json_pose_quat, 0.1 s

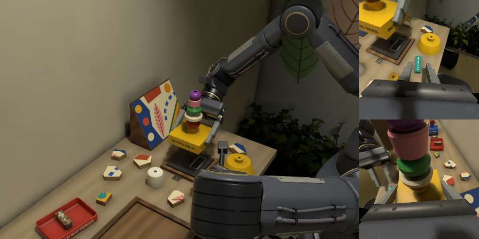R 541 -12 920, 3 83 -56, 100 -4 -1, 104. L 403 59 858, 24 -75 -62, -96 -29 -1, 35. Base. Camera 132 832 1566, 40 -74 -54, -87 -49 4
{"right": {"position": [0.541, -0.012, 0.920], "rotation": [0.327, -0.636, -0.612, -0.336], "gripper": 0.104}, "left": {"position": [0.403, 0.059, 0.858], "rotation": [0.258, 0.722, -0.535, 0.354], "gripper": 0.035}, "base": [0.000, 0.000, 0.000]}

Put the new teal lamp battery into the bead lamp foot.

{"right": {"rotation": [0.328, -0.636, -0.613, -0.336], "gripper": 0.094}, "left": {"position": [0.405, 0.057, 0.849], "rotation": [0.259, 0.726, -0.531, 0.352]}}
